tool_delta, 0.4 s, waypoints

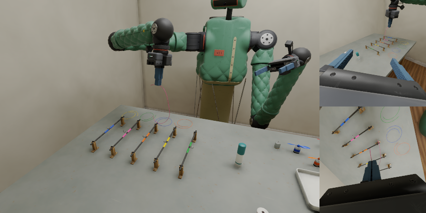R -13 252 741, -11 98 -16, 61 20 77, 1. L 478 231 792, -88 21 -43, -35 34 87, 110. Camera 1304, -1 44 90, 100 2 0

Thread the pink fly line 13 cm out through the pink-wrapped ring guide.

R536479500502492464503 L500500500500500500500
